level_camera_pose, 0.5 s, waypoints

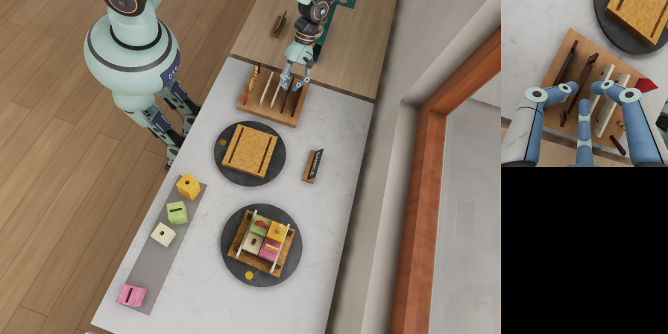R 193 825 682, -15 89 -43, -94 0 33, 22, tips 0 -19 146, 16 9 146, -16 9 146. Base. Camera 1734, 6 91 41, 100 -7 0
R548706420485589457406500533022t500500500i500500500m500500500 B500500500

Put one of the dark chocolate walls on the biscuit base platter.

R548714420485589457406500533022i501500500
